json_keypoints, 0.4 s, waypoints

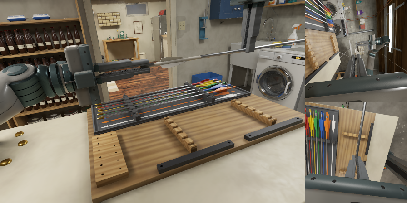R 501 -401 284, 0 -2 -100, -98 21 0, 8. L 572 -77 277, -21 -98 0, 0 0 100, 7. Base. Camera 202 128 373, 78 -47 -42, -54 -84 -7
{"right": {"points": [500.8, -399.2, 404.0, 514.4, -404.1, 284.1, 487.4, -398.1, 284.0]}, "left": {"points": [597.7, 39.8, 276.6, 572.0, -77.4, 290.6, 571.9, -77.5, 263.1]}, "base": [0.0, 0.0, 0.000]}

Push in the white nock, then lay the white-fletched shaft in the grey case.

{"right": {"points": [500.9, -398.2, 404.4, 511.0, -401.2, 284.5, 491.5, -397.0, 284.4]}, "left": {"points": [598.3, 44.8, 276.5, 572.3, -72.4, 286.9, 572.3, -72.4, 266.9]}, "base": [0.2, -0.1, 0.000]}
